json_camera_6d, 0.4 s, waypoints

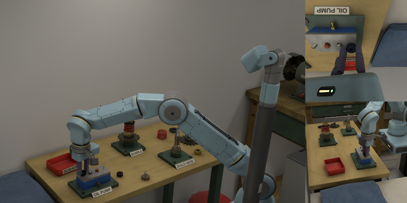R -263 254 1743, -7 92 39, -63 26 -73, 23. Base. Camera 1029, 6 -92 -40
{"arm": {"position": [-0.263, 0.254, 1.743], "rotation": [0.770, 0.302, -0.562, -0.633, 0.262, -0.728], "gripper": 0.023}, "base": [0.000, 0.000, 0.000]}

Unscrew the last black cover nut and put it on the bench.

{"arm": {"position": [-0.254, 0.255, 1.740], "rotation": [0.971, -0.024, 0.237, 0.226, 0.397, -0.889], "gripper": 0.000}, "base": [0.000, 0.000, 0.000]}
